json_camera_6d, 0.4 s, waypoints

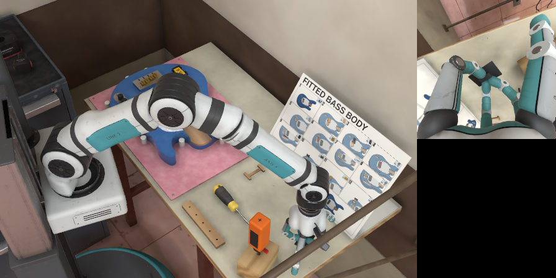R 263 278 1506, 2 67 74, -80 -44 42, 10, tips 0 -17 133, 102 -33 138, 7 8 133, -7 9 133, -101 -33 138. Base. Camera 1354, -2 -67 -74
{"arm": {"position": [0.263, 0.278, 1.506], "rotation": [-0.604, 0.600, -0.524, -0.796, -0.436, 0.419], "gripper": 0.010, "thumb": [0.000, -0.017, 0.133], "index": [0.102, -0.033, 0.138], "middle": [0.007, 0.008, 0.133], "ring": [-0.007, 0.009, 0.133], "little": [-0.101, -0.033, 0.138]}, "base": [0.000, 0.000, 0.000]}

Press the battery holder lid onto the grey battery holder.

{"arm": {"position": [0.228, 0.197, 1.513], "rotation": [-0.509, 0.643, -0.572, -0.861, -0.367, 0.353], "gripper": 0.000, "thumb": [0.000, -0.014, 0.131], "index": [0.102, -0.033, 0.138], "middle": [0.005, 0.006, 0.131], "ring": [-0.005, 0.006, 0.131], "little": [-0.101, -0.033, 0.138]}, "base": [0.000, 0.000, 0.000]}
